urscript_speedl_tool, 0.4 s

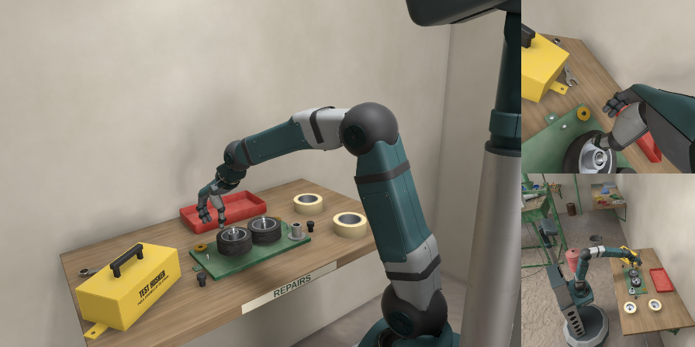R -165 475 965, -1 100 0, -72 -1 69, 45, tips 15 17 124, 24 77 125, 6 77 125. Base. Camera 1434, -2 34 94, 100 7 0

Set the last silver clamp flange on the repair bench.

speedl(in_tool([-0.072, -0.084, 0.031, 0.00, -0.01, 0.12]), a=5)
rq_move(134)
set_thumb([0.000, 0.000, 0.000])
set_index([0.000, 0.000, 0.000])
set_middle([0.000, 0.000, 0.000])
set_base([0.000, 0.000, 0.000])
